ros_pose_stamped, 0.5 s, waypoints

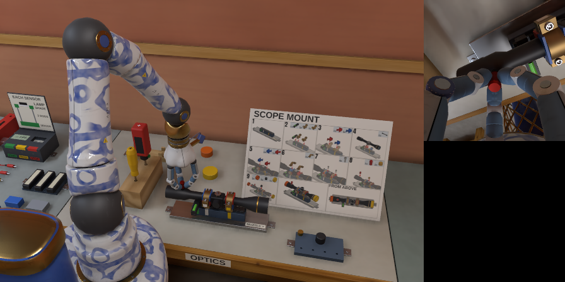R 387 -74 118, 1 1 -100, -85 -53 -1, 9, tips 0 -12 146, 12 6 146, -10 6 147. Base. Camera -491 -384 915, 80 19 -57, 22 -98 -3
pose: {position: {x: 0.3872, y: -0.0740, z: 0.1181}, orientation: {x: -0.874, y: 0.486, z: 0.000, w: 0.008}}
gripper: {position: 0.0086}
thumb: {thumb_x: 0.0000, thumb_y: -0.0120, thumb_z: 0.1465}
index: {index_x: 0.0116, index_y: 0.0059, index_z: 0.1462}
middle: {middle_x: -0.0102, middle_y: 0.0060, middle_z: 0.1465}
base: {forward: 0.0000, left: 0.0000, turn_left: 0.000}

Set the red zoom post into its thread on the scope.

pose: {position: {x: 0.3874, y: -0.0741, z: 0.1168}, orientation: {x: -0.507, y: 0.862, z: 0.000, w: 0.008}}
gripper: {position: 0.0000}
thumb: {thumb_x: 0.0000, thumb_y: -0.0039, thumb_z: 0.1427}
index: {index_x: 0.0013, index_y: 0.0011, index_z: 0.1405}
middle: {middle_x: 0.0002, middle_y: -0.0006, middle_z: 0.1402}
base: {forward: 0.0002, left: -0.0001, turn_left: 0.000}
